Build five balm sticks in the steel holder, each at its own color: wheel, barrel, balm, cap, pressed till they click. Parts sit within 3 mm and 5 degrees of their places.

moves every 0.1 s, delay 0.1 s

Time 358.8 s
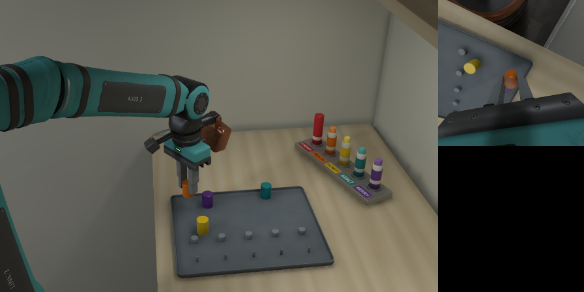C531 R483692526500600500433500574026

R550484530
R554487533
R557489535
R559489536
R561489536
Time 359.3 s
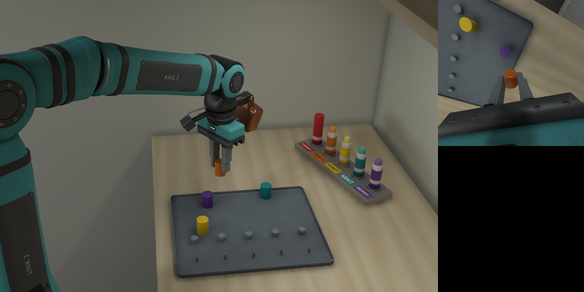C531 R503686538500600500433500574026

R561489537
R561489537
R561488537
R560488536
R561488537
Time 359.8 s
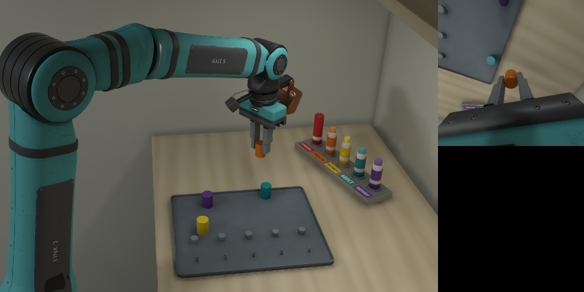C531 R528682552500600500433500574026

R561489536
R561489537
R560489537
R560489537
R558490535
